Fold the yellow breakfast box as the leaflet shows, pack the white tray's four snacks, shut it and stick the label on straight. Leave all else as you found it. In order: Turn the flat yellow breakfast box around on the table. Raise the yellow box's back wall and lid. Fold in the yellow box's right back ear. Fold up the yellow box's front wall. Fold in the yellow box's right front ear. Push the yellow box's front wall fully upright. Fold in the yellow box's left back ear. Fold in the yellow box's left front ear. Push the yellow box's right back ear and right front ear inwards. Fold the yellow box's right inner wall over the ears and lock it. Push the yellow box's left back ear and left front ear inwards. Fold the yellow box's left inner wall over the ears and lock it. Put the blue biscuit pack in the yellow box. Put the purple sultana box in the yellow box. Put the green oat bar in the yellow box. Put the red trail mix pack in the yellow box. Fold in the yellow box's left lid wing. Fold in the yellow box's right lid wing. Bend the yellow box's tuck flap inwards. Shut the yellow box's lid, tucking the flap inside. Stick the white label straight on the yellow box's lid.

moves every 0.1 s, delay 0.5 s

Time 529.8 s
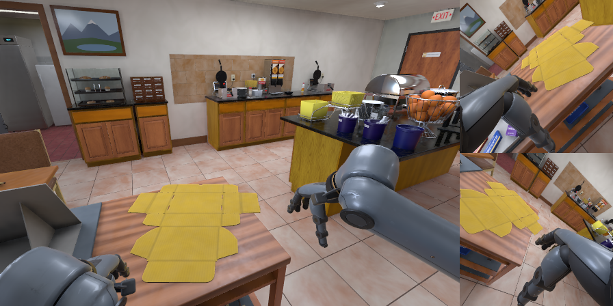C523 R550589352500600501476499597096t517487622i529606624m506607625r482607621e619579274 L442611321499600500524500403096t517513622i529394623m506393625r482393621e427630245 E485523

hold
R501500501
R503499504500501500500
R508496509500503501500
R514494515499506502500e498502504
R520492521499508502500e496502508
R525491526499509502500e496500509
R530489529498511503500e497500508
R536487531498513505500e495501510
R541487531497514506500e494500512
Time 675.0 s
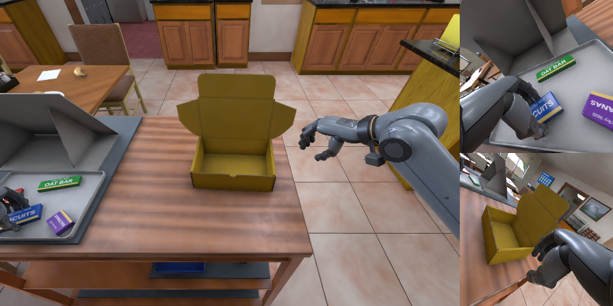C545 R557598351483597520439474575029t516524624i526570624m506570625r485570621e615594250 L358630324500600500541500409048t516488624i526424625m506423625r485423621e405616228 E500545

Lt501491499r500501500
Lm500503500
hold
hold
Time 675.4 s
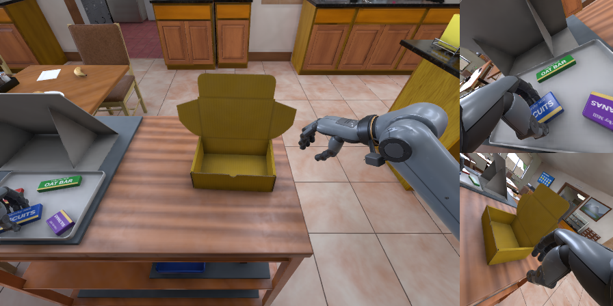C545 R558598351484597520439474575029t516524624i526570624m506570625r485570621e615594250 L358630324500600500541500409047t516488624i526425625m506424624r485425621e405616228 E500545

L500500500
L500494500t501491500i500505500r500502500
L501480500
L506468501501501500500
L522468506500502500500
L540476511500504500500
L555485516500505500500
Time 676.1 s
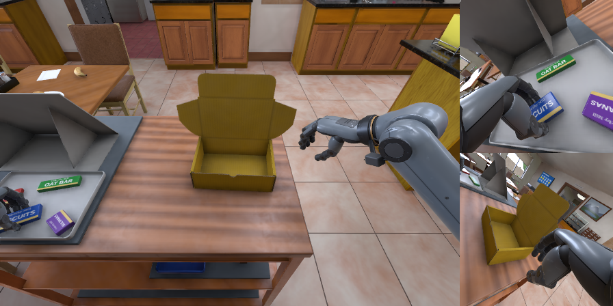C546 R558598351484597520439474575029t516524624i526570624m506570625r485570621e616594250 L358630323500600500541500409045t516487623i526426625m506425624r485426621e405615228 E500545

L563492518500506500500
L566494519500506500500
L567494519500506500500
L566494519500506499500t500492499i500506499r500502499
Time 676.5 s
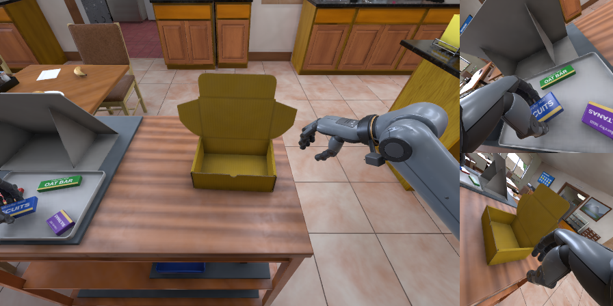C546 R558598351484597520439474575029t516524624i526570624m506570625r485570621e616594250 L365619325500600500539500408044t517486624i526426625m506425625r485426621e403614231 E500545

L566495519500506499500
L566495519500507500500
L566494518500507500500
L567494518500506500500
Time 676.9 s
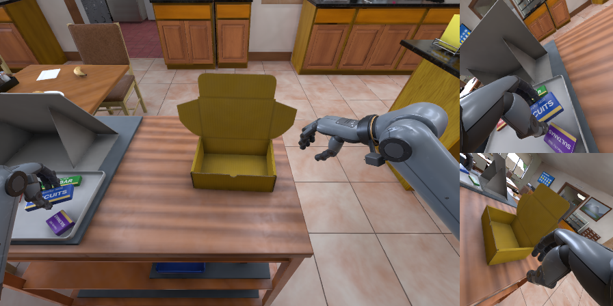C546 R558598351484597520439474575029t516524624i526570624m506570625r485570621e616594250 L392615332500600501531501405044t517486624i526426625m506425625r485426621e406617236 E500545

L567494519500506499500
L567494519500506499500
L567494518500507500500
L567495518500507500500
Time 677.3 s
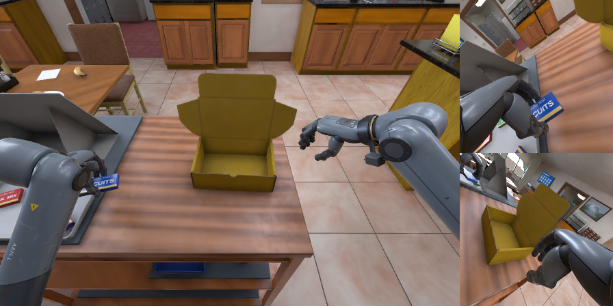C546 R558598351484597520439474575029t516524624i526570624m506570625r485570621e616594250 L421613340499600501522501402044t516486624i526426625m506426625r485427621e409618247 E500545

L567495518500506499500
L567494518500506499500
L566494518500507500500
L566495517500507500500
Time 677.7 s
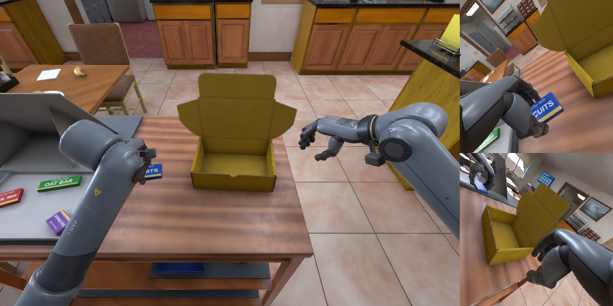C546 R558598351484597520439474575029t516524624i526570624m506570625r485570621e616594250 L450611347500600500514500401044t516486624i526426625m506426625r485427621e417617265 E500545

L568495517500506499500e530480532
L567495517501506499500e523472535
L562498517501506499500e514466536
L547510513500505499500e507475525
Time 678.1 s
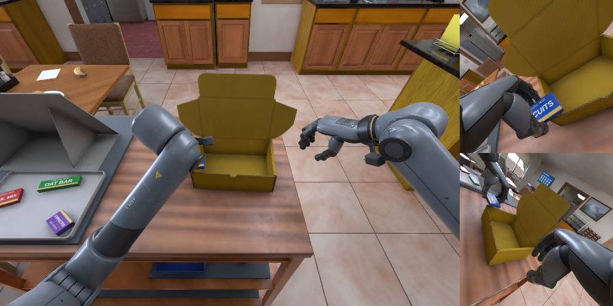C546 R558598351484597520439474575029t516524624i526570624m506570625r485570621e616594250 L478609355500600500505500400044t516486624i526426625m506426625r485427621e432613281 E500545

L528525509e504491508
L513539505e499507494
L503546502
L498544501
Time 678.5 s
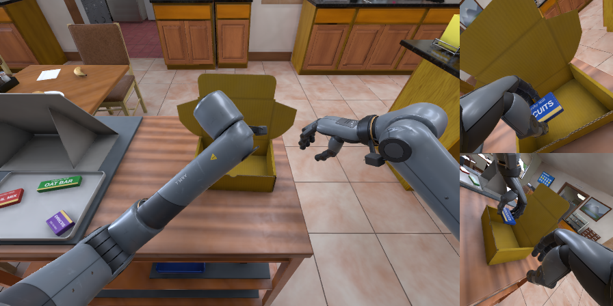C546 R558598351484597520439474575029t516524624i526570624m506570625r485570621e616594250 L507608362499600500495500400044t516486624i526426625m506426625r485427621e443602295 E500545

L499534500
L499521500t499492499i500505499m500502499r500501500
L500512499
L500504500
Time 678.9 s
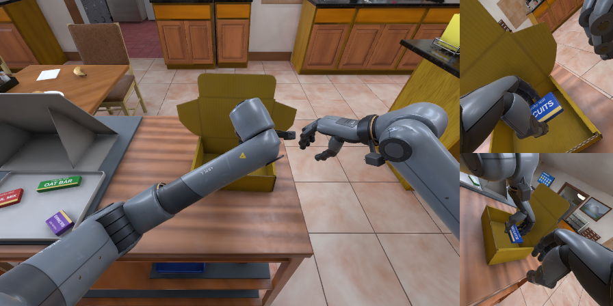C546 R558598351484597520439474575029t516524624i526570624m506570625r485570621e616594250 L518619365499600500492500400044t516486624i526426625m506426625r485427621e443602296 E500545

hold
L499500500
hold
hold
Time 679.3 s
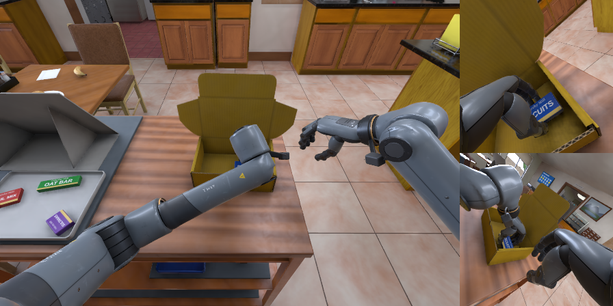C546 R558598351484597520439474575029t516524624i526570624m506570625r485570621e616594250 L518632365500600500492500400044t516486624i526426625m506426624r485427621e443605293 E500545

hold
L501499499t501491499
hold
L501499499
L500499499
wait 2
